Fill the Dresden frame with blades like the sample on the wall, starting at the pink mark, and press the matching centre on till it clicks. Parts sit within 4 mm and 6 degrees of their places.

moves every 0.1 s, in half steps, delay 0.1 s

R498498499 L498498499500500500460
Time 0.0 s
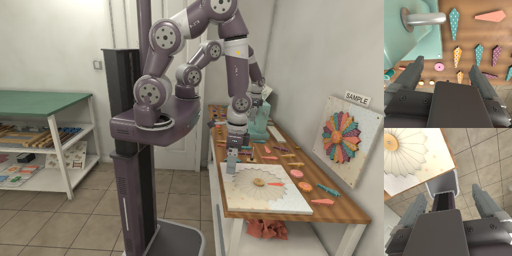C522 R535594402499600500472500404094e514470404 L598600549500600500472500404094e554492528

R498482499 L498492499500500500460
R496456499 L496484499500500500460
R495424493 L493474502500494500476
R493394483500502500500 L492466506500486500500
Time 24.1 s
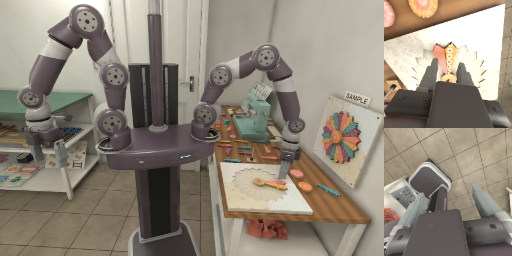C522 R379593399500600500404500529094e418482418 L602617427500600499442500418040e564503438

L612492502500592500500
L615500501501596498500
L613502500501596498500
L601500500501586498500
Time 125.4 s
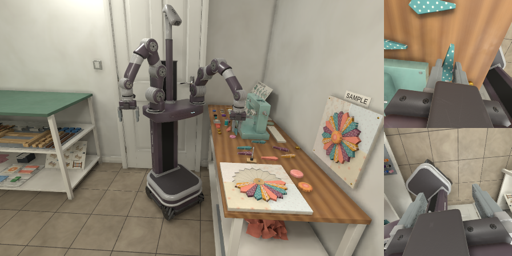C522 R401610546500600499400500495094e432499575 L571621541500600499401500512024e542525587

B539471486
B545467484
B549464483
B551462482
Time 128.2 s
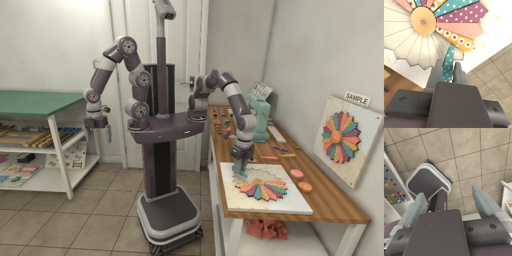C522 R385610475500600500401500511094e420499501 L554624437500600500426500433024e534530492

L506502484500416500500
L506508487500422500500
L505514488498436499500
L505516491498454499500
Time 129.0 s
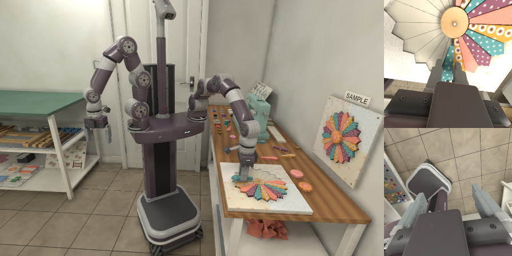C522 R385610475500600500401500511094e420499501 L556629432500600499496499400024e535536488

hold
hold
L496506505502500501500
L496512507
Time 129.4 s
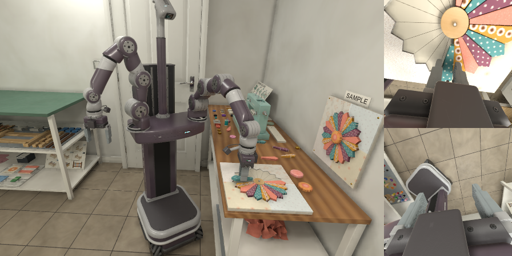C522 R385610475500600500401500511094e420499501 L556630433500600500496500400024e535536488

L502514504
L507510504
L509506502
L509502502
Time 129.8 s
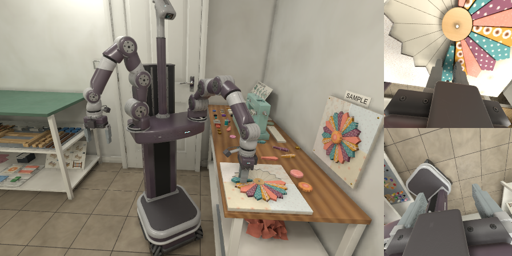C522 R385610475500600500401500511094e420499501 L558633433500600500496500400024e536538488

hold
L502498501
hold
hold
L499498502500500500516
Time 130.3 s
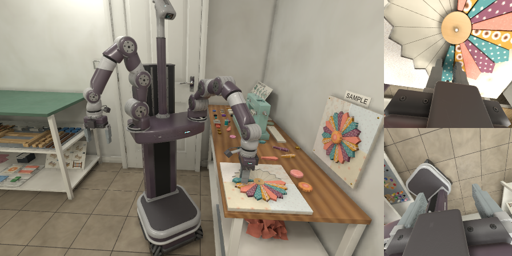C522 R385610475500600500401500511094e420499501 L558633433500600500496500400024e536538488

hold
hold
hold
L502496501
L502482501
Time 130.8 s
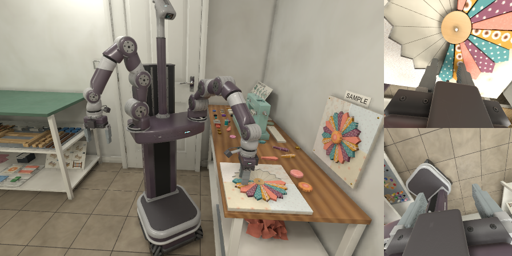C522 R385610475500600500401500511094e420499501 L558632433500600500496500400040e536538487

L500468506
L500452516500496500500
L502442531500492500500
L506446558500488500500
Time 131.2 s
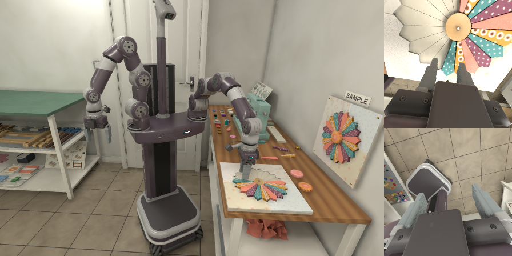C522 R385610475500600500401500511094e420499501 L558622438500600500500500400040e535531492

L508460586500482500500
R500498503 L508478607500478500500
L510492620502476501500
L511500625502474501500
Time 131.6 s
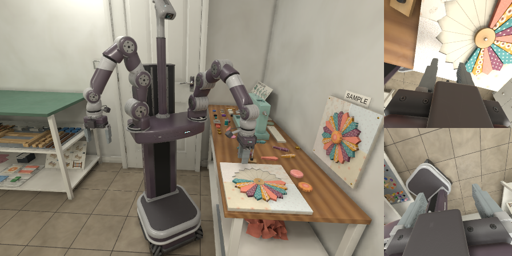C522 R385610476500600500401500511094e420499501 L560618458500600499514499401040e534518507

L511500625502474501500
L509500627503472500500
L509500624503472500500
L509500624503474500500
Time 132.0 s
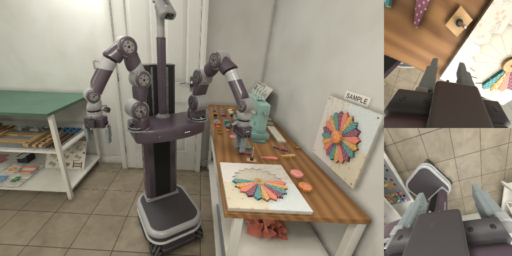C522 R385610476500600500401500511094e420499501 L563618488500600499537499407040e533510523

L511500625503474500500
L511500625503474500500
L509500624503474500500
L509500624503474500500e492486552
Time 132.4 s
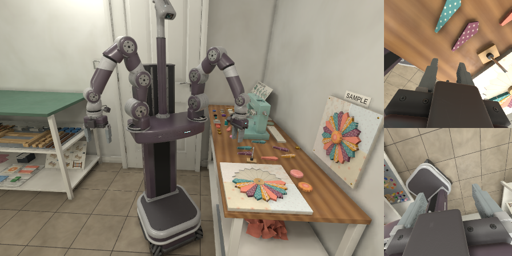C522 R385610476500600500401500511094e420499501 L566618512500600499552499415040e530506537

Re497498497 L512500624503472500500e499484544
Re500502500 L511502623504472501500e504488541
Re503504503 L511502623504474501500e506492539
Re503504503 L512500624503474500500e507494541
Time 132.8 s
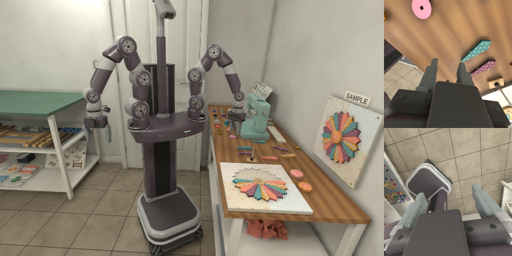C522 R385610476500600500401500511094e420499501 L568618539500600499568499427040e530503547

L511500625503474500500
L509500624503474500500
L509500624504474501500
L511500625504472501500
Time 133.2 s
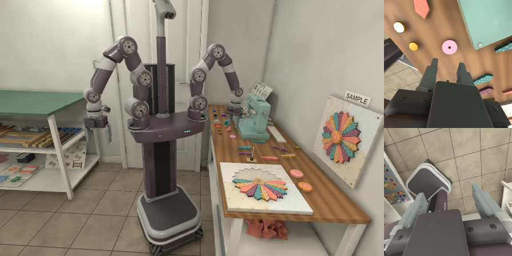C522 R385610476500600500401500511094e420499501 L571618566500600498581499442040e533504557

L512500624504472501500
L512500624504474501500
L509500624503474500500
L511500625503474500500
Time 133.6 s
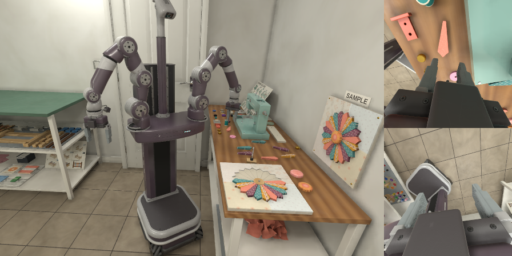C522 R385610476500600500401500511094e420499501 L573618593500600498591499460040e537507570

L512500624504474501500
L512500624504474501500
L512502624504474498500
L509508621503474500500
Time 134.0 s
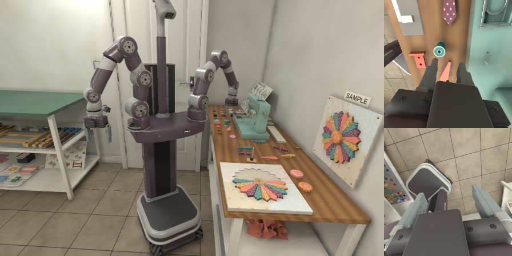C522 R385610476500600500401500511094e420499501 L576618620500600498598500478040e541514584

L507516614503474500500
L508526594503480500500
L507530569503486500500
L503526539503490500500
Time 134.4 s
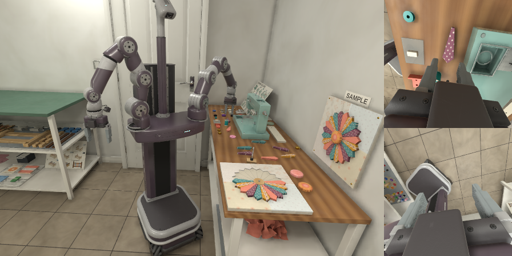C522 R385610476500600500401500511094e420499501 L578624642500600498600500494040e545524598

L503518515
L502510504
L500502500
L498498499
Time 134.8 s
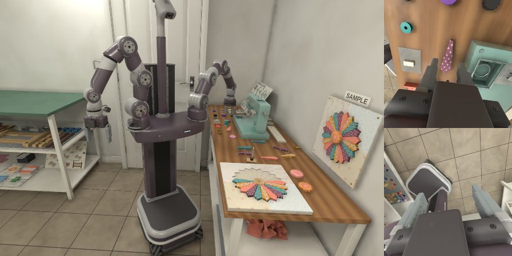C522 R385610476500600500401500511094e420499501 L578626643500600499600500495040e545527599

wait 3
L500498497
L500498494
hold
hold
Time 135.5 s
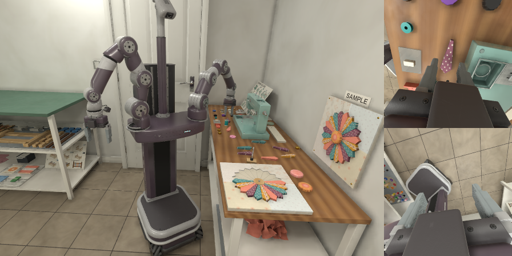C522 R385610476500600500401500511094e420499501 L578626643500600499600500495040e545526599

hold
L501514498502500501500
L501530498
L500536497
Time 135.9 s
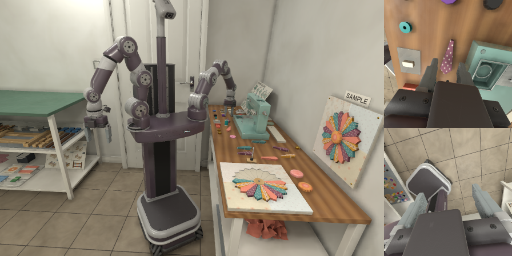C522 R385610476500600500401500511094e420499501 L579630643500600500600500495040e546528600

L500534497
L500528497
L500522497
L500510497
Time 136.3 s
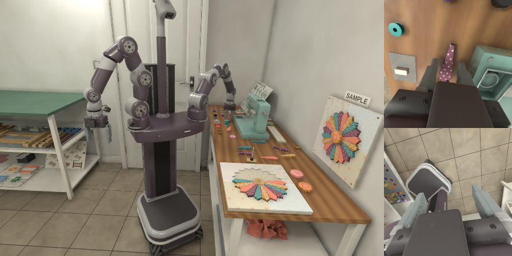C522 R385610476500600500401500511094e420499501 L579637643499600500600501495040e548532602

hold
hold
L498498499501500498479
hold
hold
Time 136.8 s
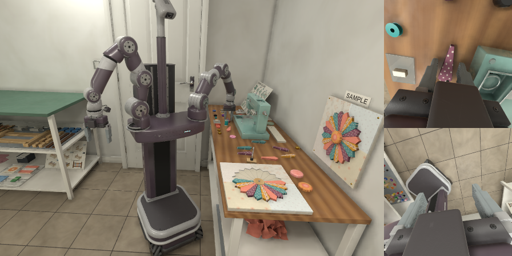C522 R385610476500600500401500511094e420499501 L578637643500600500600500495040e548532602

hold
hold
hold
hold
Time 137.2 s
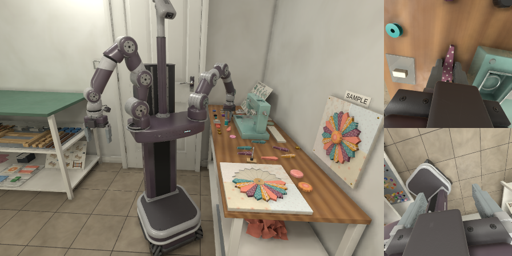C522 R385610476500600500401500511094e420499501 L578637643500600500600500495024e548532602

L500498497500500500494
L500488497
L500470497
L499448492500502500500
L498428477499506502500
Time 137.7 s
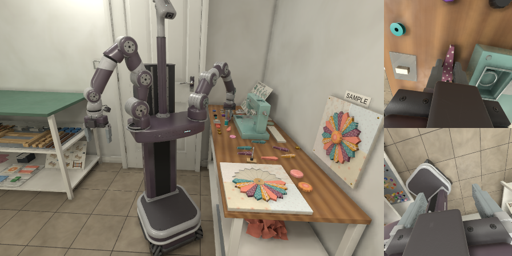C522 R385610476500600500401500511094e420499501 L578629642500600500600500494024e546528600

L495426454500512500500
L492440424500520500500
L490462399499526502500
L488484382499530502500
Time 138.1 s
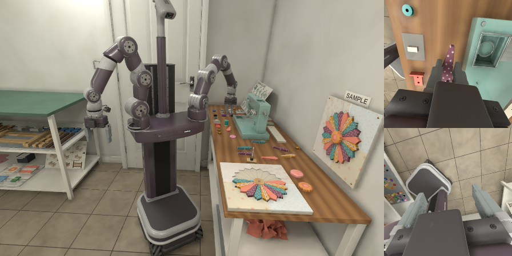C522 R385610476500600500401500511094e420499502 L577618627500600501598500481024e542516587

L489496372499534502500
L487500368497534500500
L486500369497534500500
L485500371497534500500
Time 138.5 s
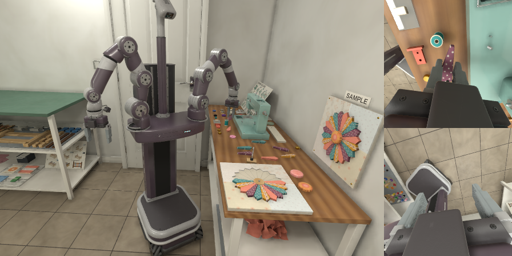C522 R385610476500600500401500511094e420499502 L574618596500600502589500454024e538508571

L485500371497534500500
L486500369497534500500
L488500370496534502500
L488502370496534502500
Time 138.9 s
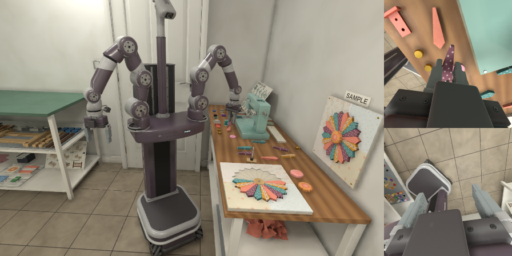C522 R385610476500600500401500511094e420499502 L571618571500600502576501435024e533504558

L488502373497534500500
L486500372497534500500
L486500372497534500500
L488500370496534502500
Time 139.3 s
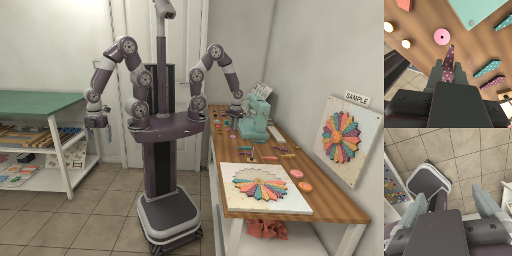C522 R385610476500600500401500511094e420499502 L568618543501600502557502418024e530503547

L488502370496534502500
L488502370496534502500
L489500372496534502500
L489500372496534502500
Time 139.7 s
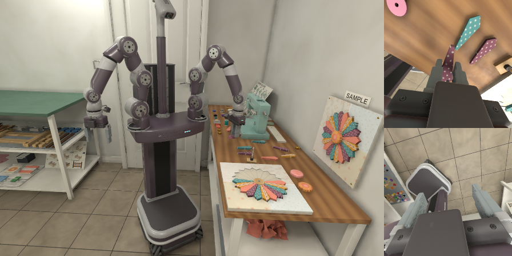C522 R385610476500600500401500511094e420499502 L565619512500600502531502405024e532505536

L488500370497534500500
L488502370497534500500
L488502370496534502500
L488500370496536502500
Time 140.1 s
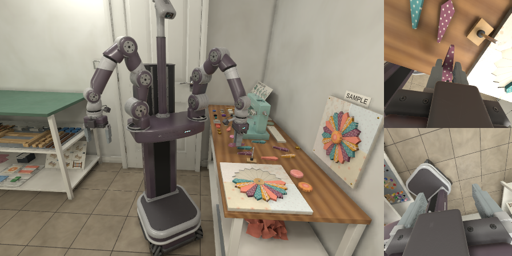C522 R385610476500600500401500511094e420499502 L562619487501600502509502400024e534509521

L488500370497534500500
L488500370497534500500
L489506372497534500500
L488518376497534500500
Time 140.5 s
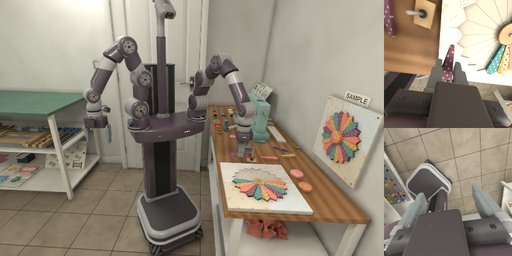C522 R385610476500600500401500511094e420499502 L559619459501600501484501401024e534517505

L489532393497528500500
L492542414497522500500
L494542442497516500500
L497534473
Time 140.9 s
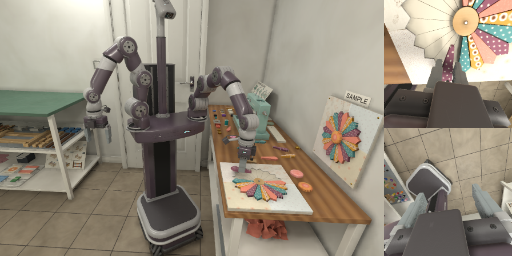C522 R385610475500600500401500511094e420499502 L557627440500600501467501406024e535530492

L499522492497504500500
hold
hold
hold
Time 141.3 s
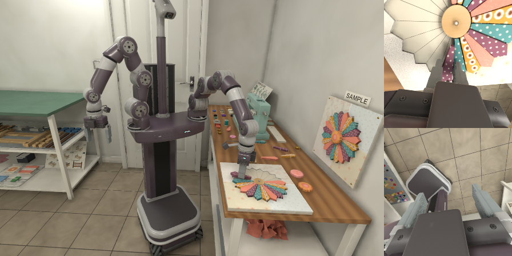C522 R385610475500600500401500511094e420499501 L557630439500600500465500406024e536532491

hold
hold
L500500503
L499500504
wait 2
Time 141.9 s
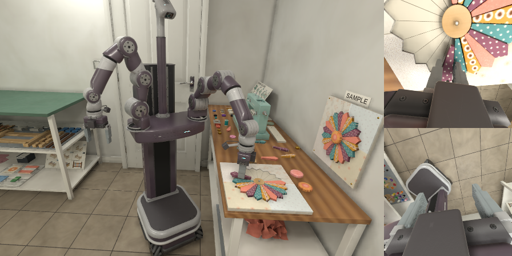C522 R385610476500600500401500511094e420499501 L557631439500600500465500406024e536532491

L503500503500498500500
L506502502
L507506501498498499500
L508508499
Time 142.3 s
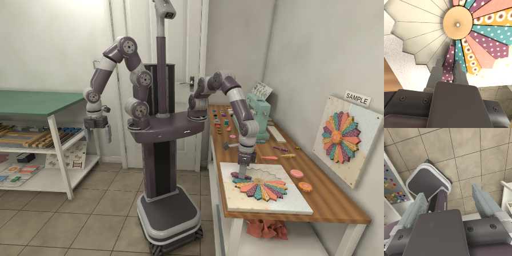C522 R385610475500600500401500511094e420499501 L558631439501600500466500406024e536533491

L508506499
L508502499
hold
L502498501
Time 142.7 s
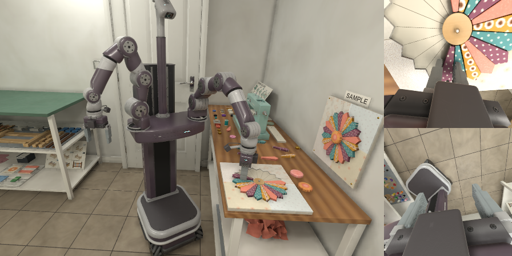C522 R385610475500600500401500511094e420499501 L560633438501600500467500406024e537534490

hold
hold
L499498502500500500516
hold
hold
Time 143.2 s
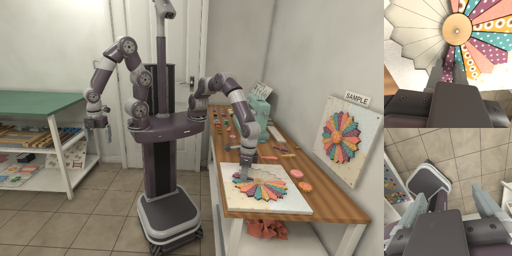C522 R385610475500600500401500511094e420499501 L560632438501600500467500406040e537534490

hold
hold
L500490503
L502480504
L501472514500496500500
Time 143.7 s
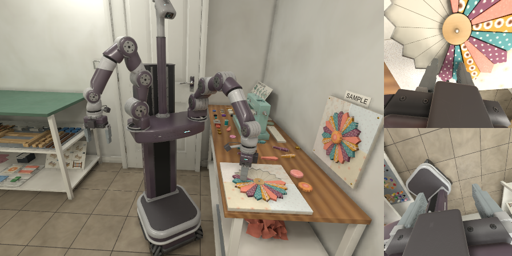C522 R385610475500600500401500511094e420499501 L560630439501600500467500406040e537533491

L502468531500492500500
L504468559500484500500
L506476585500476500500
L506488606502472501500
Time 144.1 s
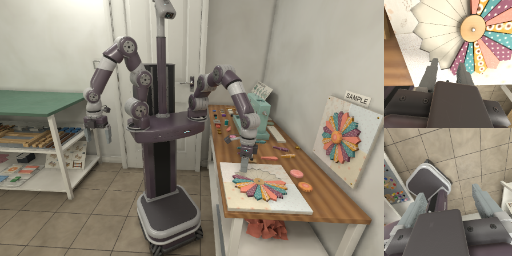C522 R385610476500600500401500511094e420499501 L561625450501600499478499402040e536523499

L509494618502466501500
L509498624500464500500
L508500626502464501500
L508498626502464501500
